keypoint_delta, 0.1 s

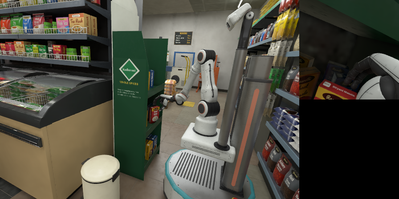R 101 481 1417, -51 85 14, -55 -45 70, 64, tips 21 24 176, 34 109 178, 9 109 178, -14 57 94, -30 56 85. Camera 1093, 1 28 96, 100 -5 0

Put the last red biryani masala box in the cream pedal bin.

R492519502505501498507506501t500500500m500500499r500500500l500500500
